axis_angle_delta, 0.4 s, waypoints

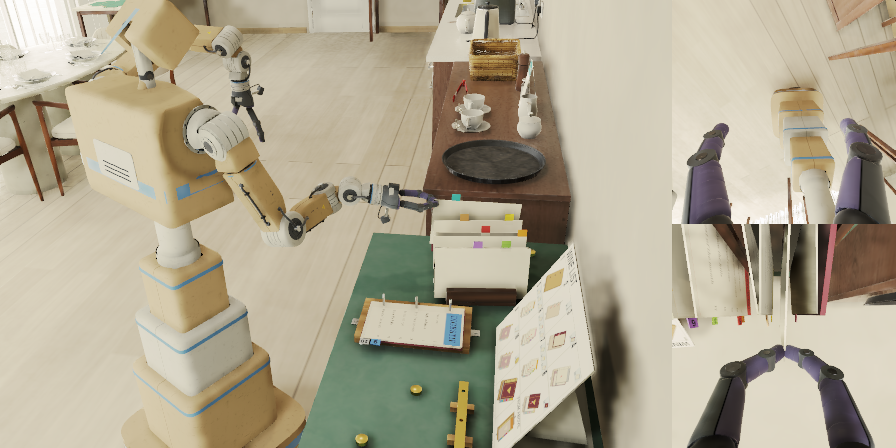R 505 -547 204, 63 -76 -18, 78 62 7, 0, tips 0 -6 145, 0 6 146. L 394 111 304, 0 0 -100, 0 -100 0, 126, tips 0 75 146, 0 -74 147. Base. Camera -790 -1430 1007, 63 61 -48, 68 -73 -6

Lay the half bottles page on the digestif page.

right position: -1.0 -0.2 14.9; rotation: -0.77 -0.63 -0.10 16.0; thumb: 0.0 2.2 -1.4; index: 0.0 -3.4 -2.4
left position: 0.0 0.0 0.0
base: 0.0 0.0 0.0
